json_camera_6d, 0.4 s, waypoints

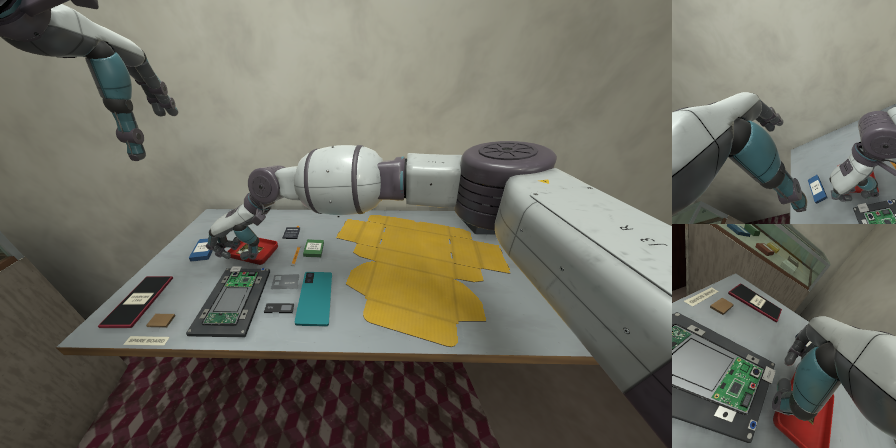R -278 95 629, -5 85 53, -100 -8 3, 14, tips 24 34 133, 26 83 136, 9 54 93. L -322 -172 391, -7 62 78, 13 78 -61, 119, tips 22 14 152, 30 -130 154, 6 -130 154. Base. Camera 1249, 0 -85 -52
{"right": {"position": [-0.278, 0.095, 0.629], "rotation": [-0.070, 0.527, -0.847, -0.996, -0.082, 0.031], "gripper": 0.014, "thumb": [0.024, 0.034, 0.133], "index": [0.026, 0.083, 0.136], "middle": [0.009, 0.054, 0.093]}, "left": {"position": [-0.322, -0.172, 0.391], "rotation": [0.989, -0.056, 0.134, 0.127, 0.782, -0.611], "gripper": 0.119, "thumb": [0.022, 0.014, 0.152], "index": [0.030, -0.130, 0.154], "middle": [0.006, -0.130, 0.154]}, "base": [0.000, 0.000, 0.000]}

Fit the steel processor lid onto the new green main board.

{"right": {"position": [-0.279, 0.121, 0.624], "rotation": [-0.078, 0.527, -0.846, -0.996, -0.086, 0.039], "gripper": 0.014, "thumb": [0.024, 0.034, 0.133], "index": [0.025, 0.083, 0.136], "middle": [0.009, 0.054, 0.093]}, "left": {"position": [-0.321, -0.172, 0.391], "rotation": [0.989, -0.056, 0.134, 0.127, 0.782, -0.610], "gripper": 0.119, "thumb": [0.022, 0.014, 0.152], "index": [0.030, -0.130, 0.154], "middle": [0.006, -0.130, 0.154]}, "base": [0.000, 0.000, 0.000]}
